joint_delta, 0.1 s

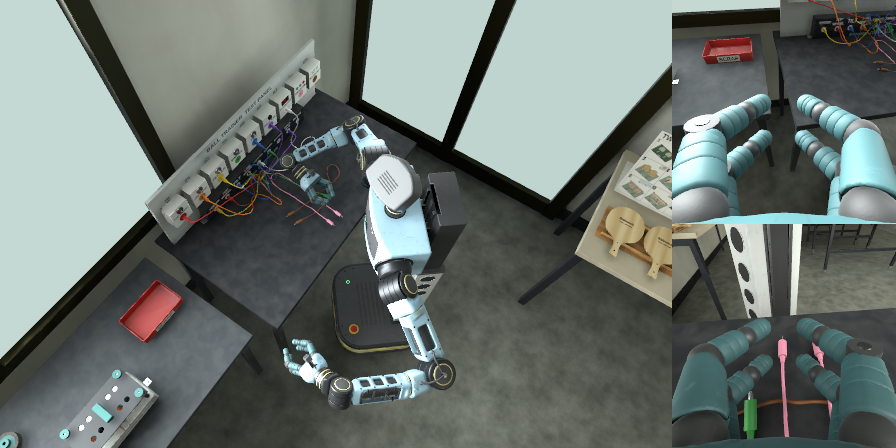R joints 0 63 -23 93 121 -110 -29, 231 -280 76, -66 68 -31, 72 70 0, 21, tips 19 -19 131, 19 19 132, -19 19 131, -19 -19 131. L joints -47 54 56 119 123 -64 31, 403 357 254, 58 -69 -42, -77 -64 0, 21, tips 19 19 131, 19 -19 131, -19 -19 131, -19 19 131. Torso joints 663. Base. Camera 343 672 1731, -7 -45 -89, -99 11 3

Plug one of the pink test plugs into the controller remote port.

R511498486496497498496500m500501500r500500500 L500500500500500500500501t500500500i500500500m500500500r500500500 B500500500
